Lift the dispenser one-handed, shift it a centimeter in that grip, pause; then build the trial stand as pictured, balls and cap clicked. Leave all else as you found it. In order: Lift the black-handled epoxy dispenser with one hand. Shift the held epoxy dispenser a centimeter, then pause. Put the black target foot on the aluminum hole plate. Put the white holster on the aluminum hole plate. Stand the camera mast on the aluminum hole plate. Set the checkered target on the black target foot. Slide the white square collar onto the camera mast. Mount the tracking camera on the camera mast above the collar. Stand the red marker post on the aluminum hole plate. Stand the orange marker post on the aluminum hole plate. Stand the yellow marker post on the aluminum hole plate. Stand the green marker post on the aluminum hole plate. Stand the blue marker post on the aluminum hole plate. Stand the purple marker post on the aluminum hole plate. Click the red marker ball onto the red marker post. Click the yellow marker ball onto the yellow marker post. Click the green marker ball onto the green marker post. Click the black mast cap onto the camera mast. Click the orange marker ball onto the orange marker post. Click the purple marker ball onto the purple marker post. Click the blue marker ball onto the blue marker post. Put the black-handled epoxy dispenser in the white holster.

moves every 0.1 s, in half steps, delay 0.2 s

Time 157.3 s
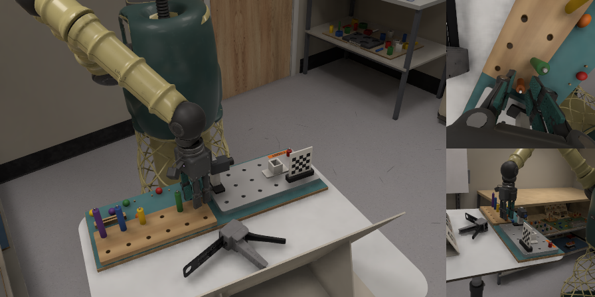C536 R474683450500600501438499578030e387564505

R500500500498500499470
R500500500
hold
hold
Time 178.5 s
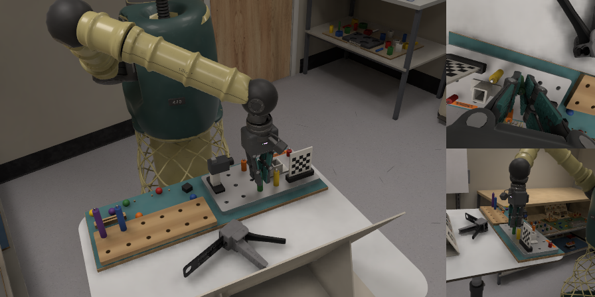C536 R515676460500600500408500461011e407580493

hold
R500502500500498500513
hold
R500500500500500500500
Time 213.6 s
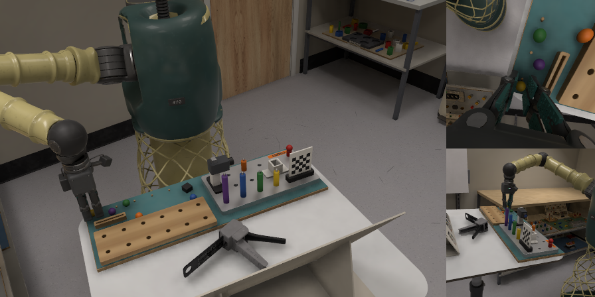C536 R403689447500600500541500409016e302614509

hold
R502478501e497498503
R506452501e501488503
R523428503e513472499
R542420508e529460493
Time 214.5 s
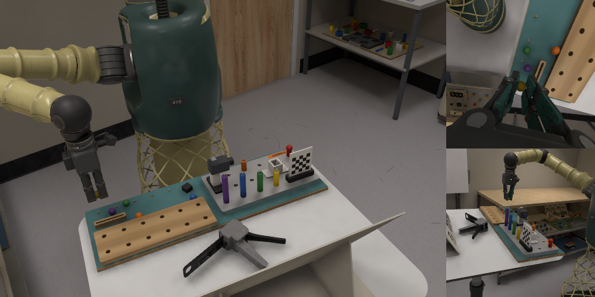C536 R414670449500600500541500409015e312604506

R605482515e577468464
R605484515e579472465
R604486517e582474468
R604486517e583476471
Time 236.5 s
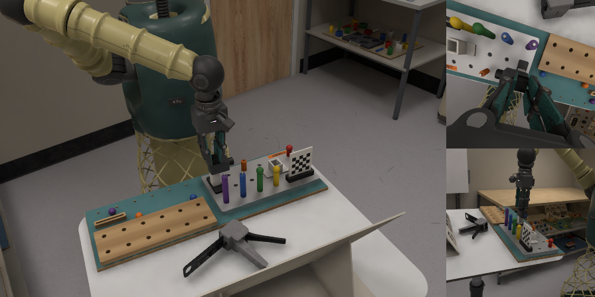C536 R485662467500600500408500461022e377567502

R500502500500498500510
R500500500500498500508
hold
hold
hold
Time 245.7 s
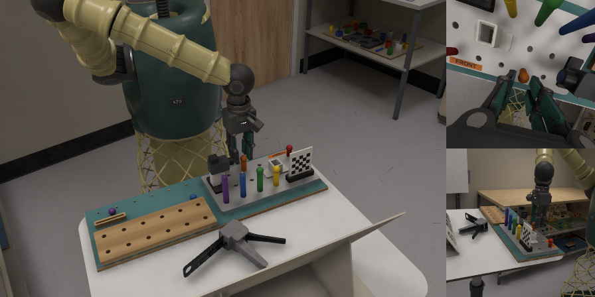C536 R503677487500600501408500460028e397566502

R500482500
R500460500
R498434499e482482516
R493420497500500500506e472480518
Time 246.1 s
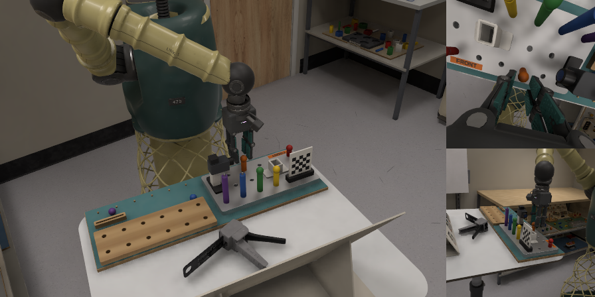C536 R503674487500600501408500460028e396565504

R470420485e453480519
R442434477e432486516
R416464468e418496508
R405494463e414506502
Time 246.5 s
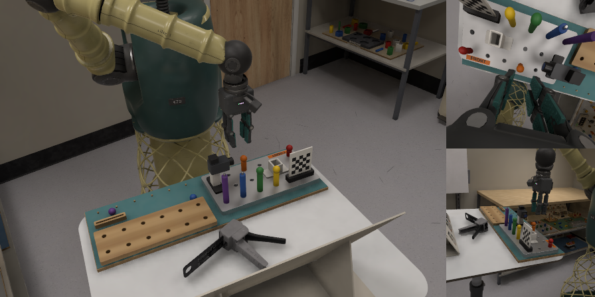C536 R499658485500600501408500460034e386561508

R404516460e417514496
R404526460e418520497
R403528462e420522498
R405526463e423522501
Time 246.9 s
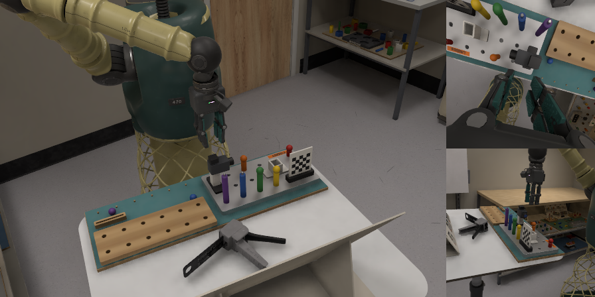C536 R479657477500600501408501460034e367563508

R405526463499500502500e424524504
R405528463e423526506
R403528462e424528508
R405526463e426528509
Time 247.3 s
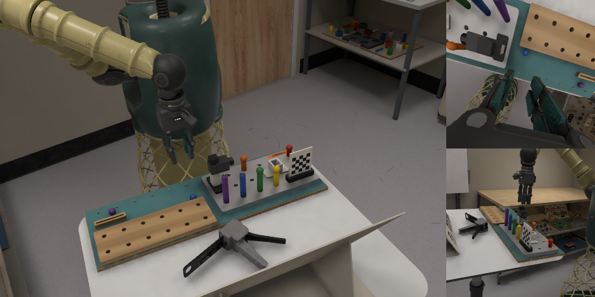C536 R458663469500600501408500460034e349569508

R405526463e428530510
R405528463e429532513
R405530463e433534514
R409534464e437536514
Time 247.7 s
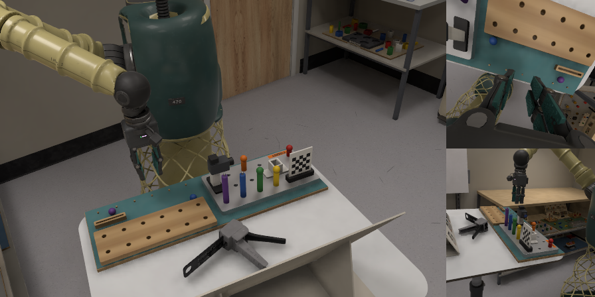C536 R437669461500600501408501460034e332576511

R420536469e448534510
R437538475e460530507
R459536484e478520501
R479530493e491514496
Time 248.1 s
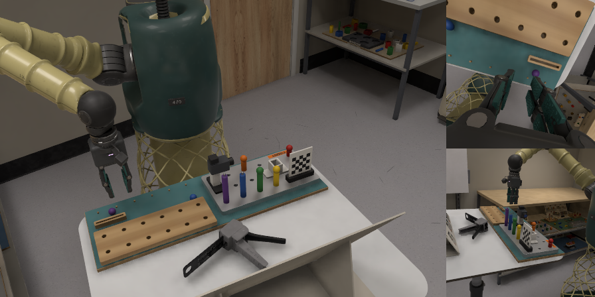C536 R418677454500600501408501460034e320583513

R495516498
R500504500
hold
hold
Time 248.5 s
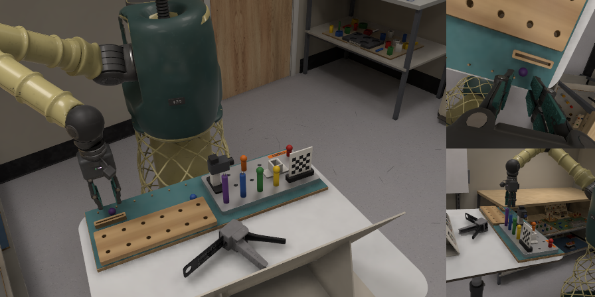C536 R414682452500600501408500460034e319585513

hold
hold
R503500499
hold
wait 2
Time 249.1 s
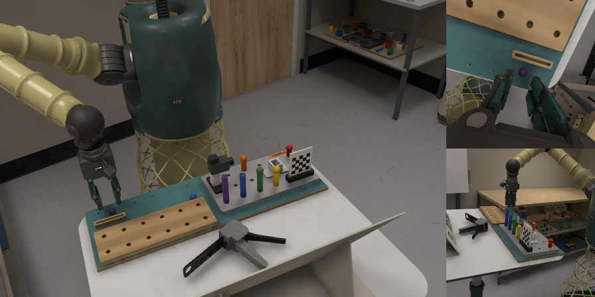C536 R414682452500600501408500460034e319585513

R502514501
R501530503497500501500
R501532503
R502522501
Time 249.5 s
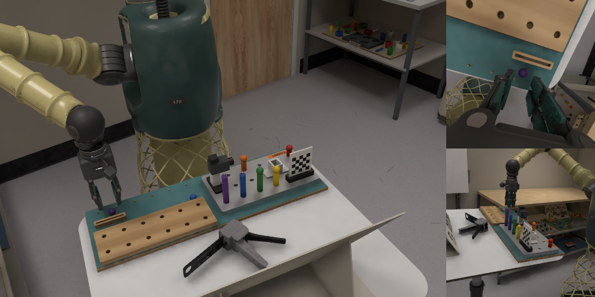C536 R414684452500600500408500460034e320586512

R500512500
hold
hold
R502498501500500500474
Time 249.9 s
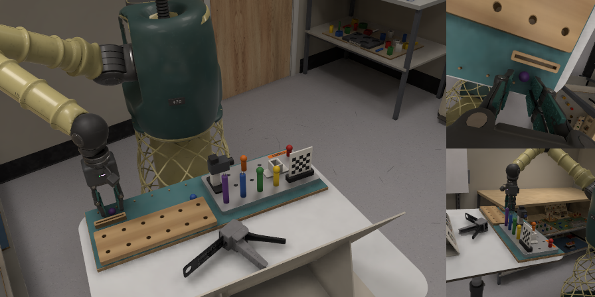C536 R414689452499600500408499460034e320586511

hold
hold
hold
hold
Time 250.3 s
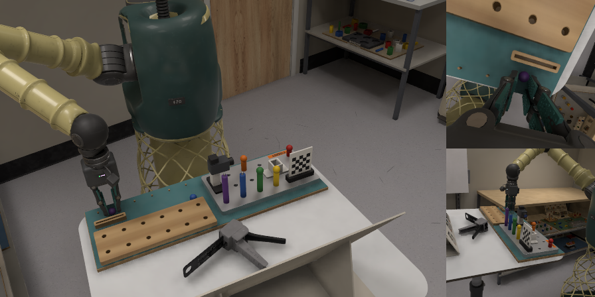C536 R414688452499600499408499460018e320586511

hold
R506478501e499498502
R519456502e507488505
R547444503e531474498
R573442503e556466487
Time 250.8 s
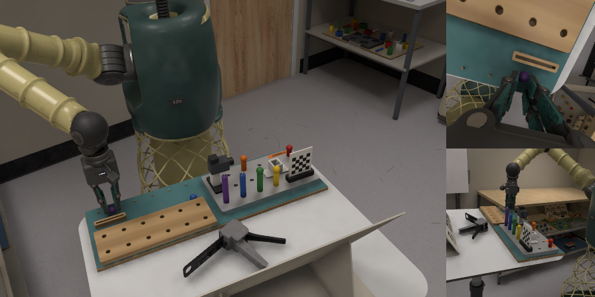C536 R416684452499600499408499460018e321585512

R592448503e570464480
R599454504e576468476
R599458504e578472477
R597460503e578474482
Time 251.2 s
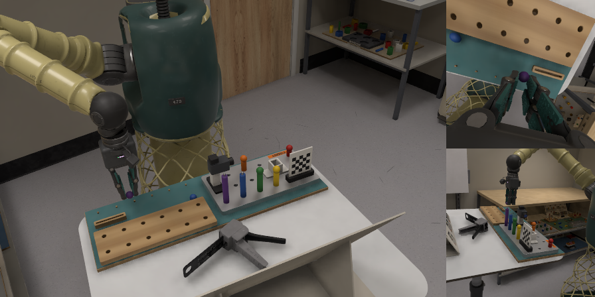C536 R434673453499600500408499460018e335578508

R599460504e580478482
R601460505501500498500e579480484
R601460505e583480486
R599460504e582482488
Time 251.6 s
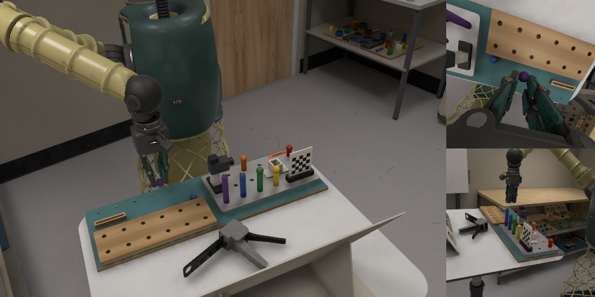C536 R455664454499600500408499460018e352572504

R599460504e581486490
R599464504e583490490
R595474502e582494492
R586484503e576498492
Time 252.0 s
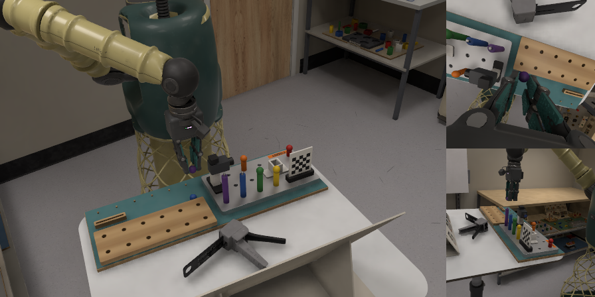C536 R476655454499600500408499460018e371569501

R564502504e554504491
R536518503
R513526499
R503522499
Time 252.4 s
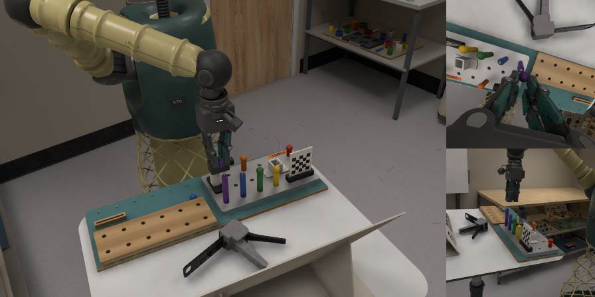C536 R490655455499600500408499460018e384569500

R500512500
hold
hold
hold
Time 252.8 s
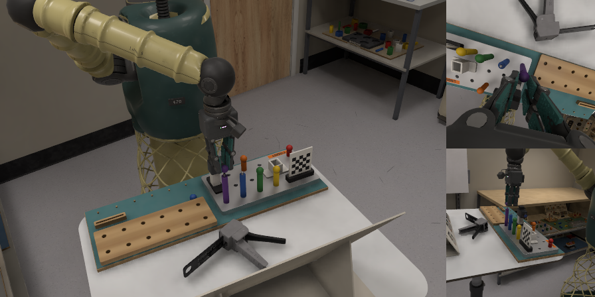C536 R491658454499600500408499460018e384570499

hold
R499500502
hold
hold
R500500500
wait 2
R498504499
R498510499501500498500
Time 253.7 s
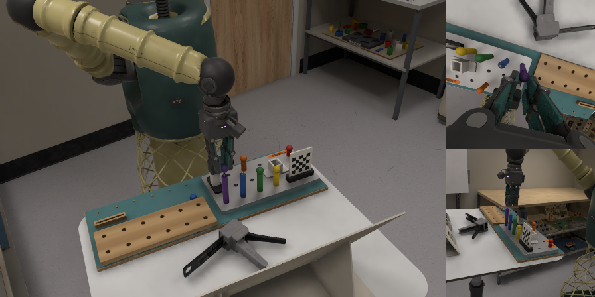C536 R491658455499600500408499460018e384570499

R499512502
R499512502
R500512500
R502514501
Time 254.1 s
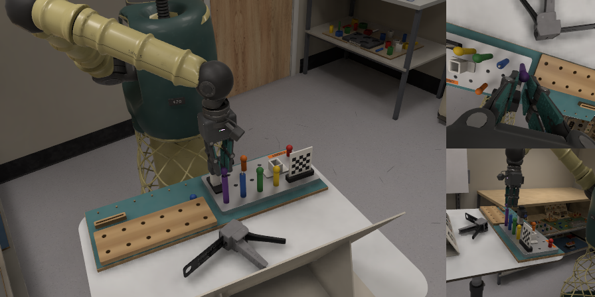C536 R490661455500600500408500460018e383571498

R502516501
R500520500
R500520500e500512491
hold
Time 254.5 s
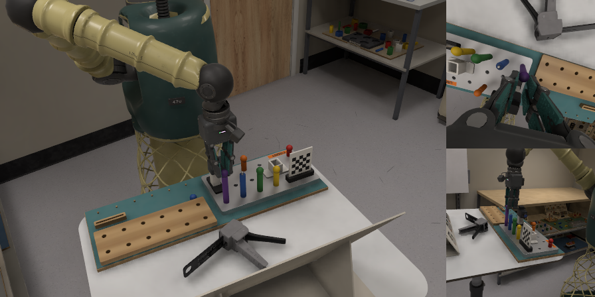C536 R490662455501600499408501460018e384571498

hold
hold
R500510500
R500504500504500502510
R500502500
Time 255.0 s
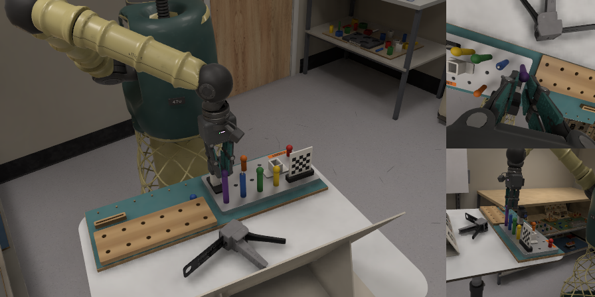C536 R490662455501600499408501460018e383572498

hold
hold
hold
hold
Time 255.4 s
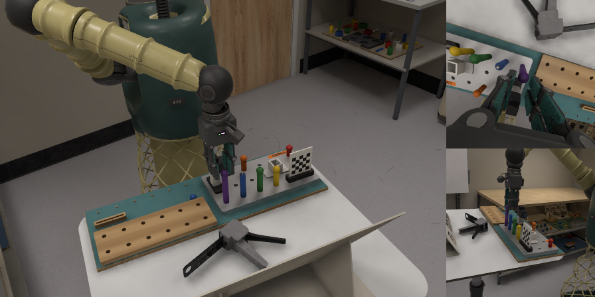C536 R490663455501600500408501460028e383572498

R500480500
R495464502
R469462511e465484515
R439476519499500502506e440486517
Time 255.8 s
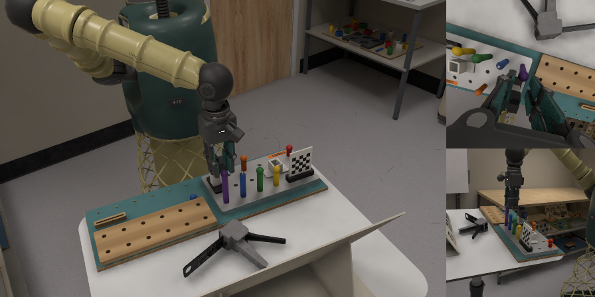C536 R490659455501600500408501460028e383570499

R419506521e425492517
R416536522e425502511
R434566521e442514498
R454584515e467522490
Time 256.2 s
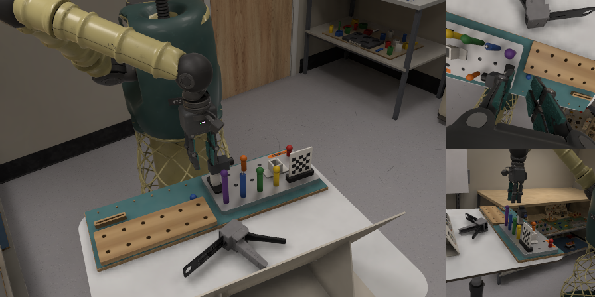C536 R475659459500600500408500460034e368569502

R477588507e490526483
R489578504e504524480
R497556503
R499538502
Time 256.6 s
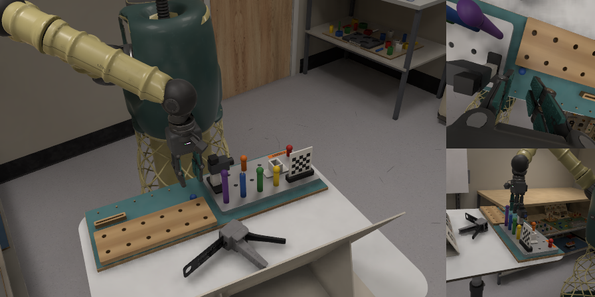C536 R468677461500600500408500460034e364574499

R502520501
R502506501
hold
hold
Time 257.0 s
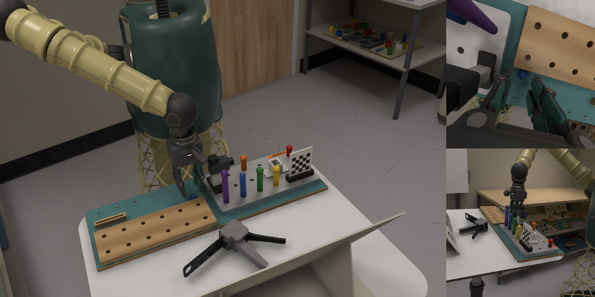C536 R468683461500600500408500460034e366575498

hold
R502516501
R502530501
R502530501
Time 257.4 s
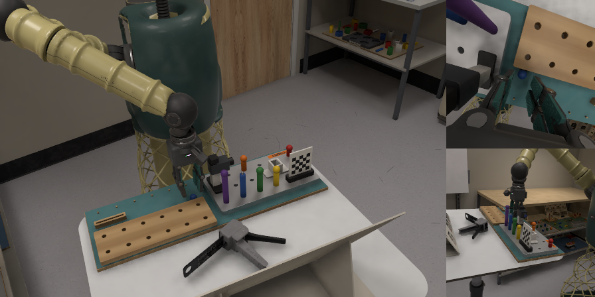C536 R468683461500600500408500460034e366575497

R500522500503500499500e499514488
Re495512491
R500504500500500500500
hold
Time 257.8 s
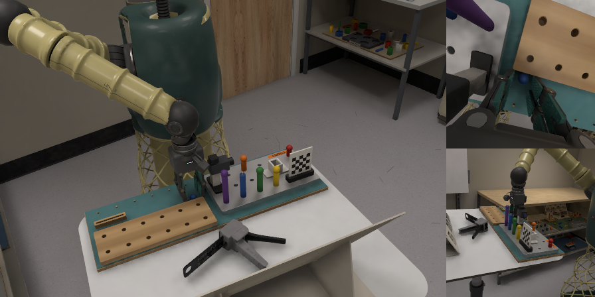C536 R468689461500600501408501460034e367578495

R502500501500500500474
hold
hold
hold
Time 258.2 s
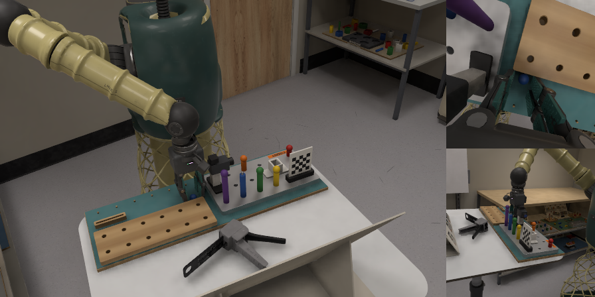C536 R468689461500600501408501460018e367578495

hold
hold
hold
hold
hold
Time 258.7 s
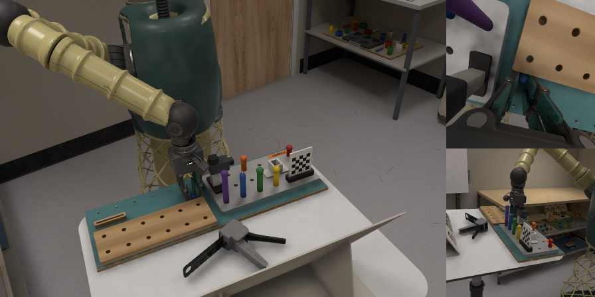C536 R468689461500600501408501460018e367578495

R500476500
R500450500e489484515
R502424501e484476521
R504408500e487472525
R519400497e500470526
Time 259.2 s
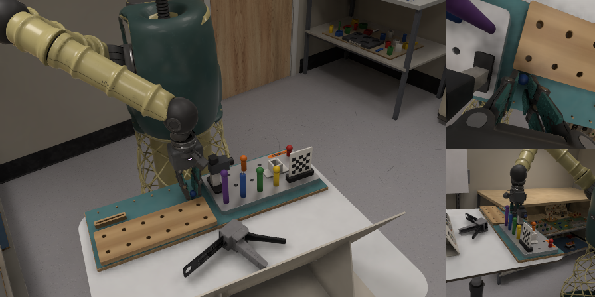C536 R468682461500600501408501460018e365574498

R534406497e520472520
R559420495e545476511
R579436493e567484501
R595458493e581494494
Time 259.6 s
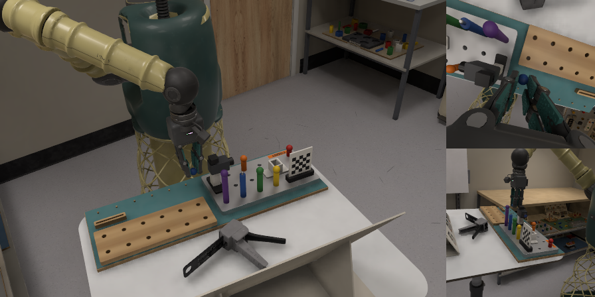C536 R473661461500600501408501460018e368568503

R600476491498500499500e589500491
R593500493e586508488
R581516494e574514485
R552532496e548516486
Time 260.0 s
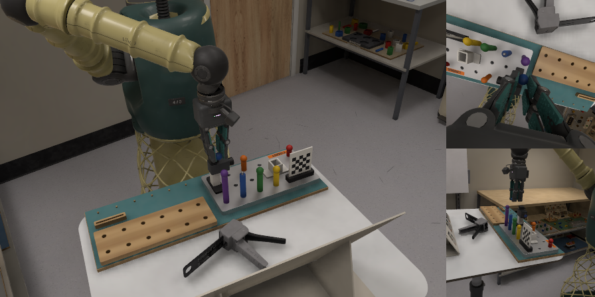C536 R493653459500600501408500460018e387568501

R522538499e523516488
R504534500
R500524500
R502512501
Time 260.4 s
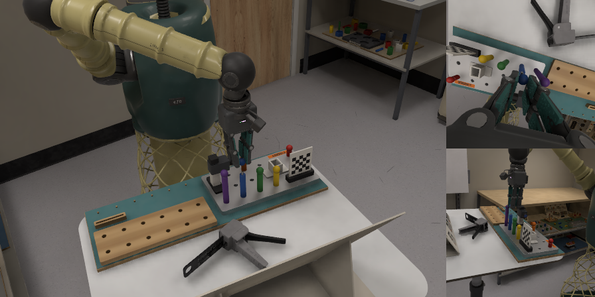C536 R502659458500600501408500460018e394571498

hold
R499500502
hold
hold
